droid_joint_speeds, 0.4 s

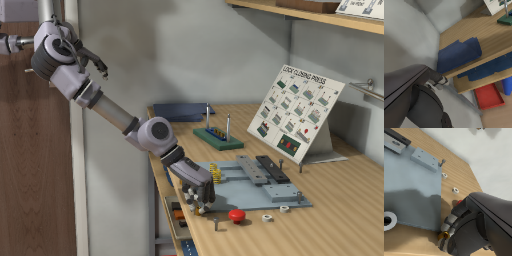R joints -25 51 65 28 -17 46, 271 -730 23, 2 -3 -100, 77 -64 3, 10, tips 15 33 125, 22 59 125, 5 56 126, -11 40 66, -27 37 59. L joints -34 33 137 11 -63 26, 320 340 175, 0 0 -100, -100 0 0, 96, tips 15 12 123, 26 -105 124, 5 -106 125, -16 -106 122, -40 -102 103. Torso joints 605. Base. Camera -332 -1855 589, 44 86 -27, 89 -46 1

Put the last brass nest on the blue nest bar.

[-0.01, 0.01, 0.01, -0.01, 0.00, 0.02, 1.00, 0.002, 0.023, -0.008, -0.001, 0.000, -0.003, 0.000, -0.005, -0.005, 0.000, 0.000, -0.008, 0.001, 0.000, -0.006, 0.00, 0.00, 0.00, 0.00, 0.00, 0.00, 0.00, 0.000, 0.000, 0.000, 0.000, 0.000, 0.000, 0.000, 0.000, 0.000, 0.000, 0.000, 0.000, 0.000, 0.000, 0.000, 0.000, 0.000, 0.000, 0.000]
